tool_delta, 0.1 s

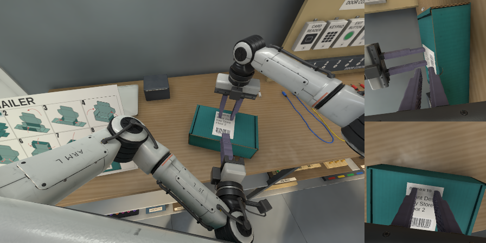R 172 464 394, 0 100 0, 96 0 -26, 34. L 142 447 273, 14 21 97, -6 98 -20, 14. Base. Head 10 52. Camera 554, 0 79 62, 100 0 0

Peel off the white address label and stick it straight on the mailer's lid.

R500500503500500500500 L500500500500500500500 B500500500 E499499
